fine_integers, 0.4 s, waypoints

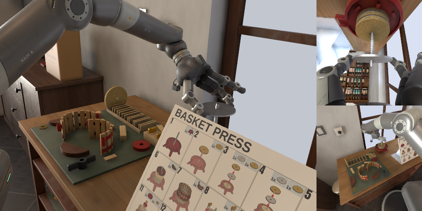R 724 214 993, 33 -70 -64, 90 43 0, 105, tips 0 -58 176, 30 127 155, 0 71 179, -30 126 156. Base. Camera 345 -508 1316, 25 89 -38, 97 -26 3
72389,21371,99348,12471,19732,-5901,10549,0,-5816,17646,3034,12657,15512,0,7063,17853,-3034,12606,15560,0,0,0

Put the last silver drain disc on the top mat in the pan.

72353,21274,92656,12468,19733,-5902,9083,0,-3887,17512,3034,12578,15496,0,4536,17976,-3034,12562,15604,1,0,-5
